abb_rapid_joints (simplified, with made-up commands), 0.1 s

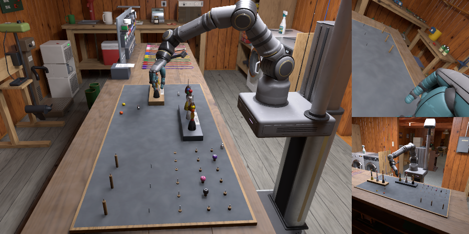R joints -16 36 -41 89 73 69 -90, 552 10 158, -6 20 -98, 73 68 10, 14, tips 13 21 105, 13 58 106, 5 37 62. Torso joints 581. Base. Camera 535 999 535, -5 -88 -46, -100 5 0
MoveAbsJ [-16.0,36.2,-40.6,89.3,73.1,68.7,-90.2], v10, fine, tool0;
g_MoveTo 13.9;
Set_thumb [12.7,20.9,104.9];
Set_index [12.5,57.7,105.5];
Set_middle [5.0,37.1,61.8];
Set_torso [581.1];
Set_base [0.0,0.0,0.0];

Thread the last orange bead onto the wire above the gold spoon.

MoveAbsJ [-15.4,39.9,-41.6,87.4,78.5,64.8,-83.4], v150, fine, tool0;
g_MoveTo 13.8;
Set_thumb [13.4,20.8,104.9];
Set_index [12.3,57.7,105.5];
Set_middle [4.9,37.1,61.4];
Set_base [0.1,-0.2,0.0];
